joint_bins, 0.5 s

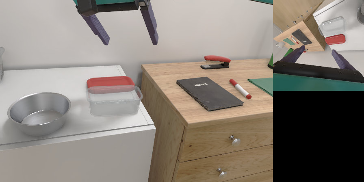R joints -41 94 94 -41 -93 -109, 629 269 227, 43 -49 -76, 59 79 -18, 124. Torso joints 668. Camera 108 421 381, 82 -29 -49, -29 -95 8

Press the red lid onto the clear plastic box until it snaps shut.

158 133 155 184 130 149 241 128
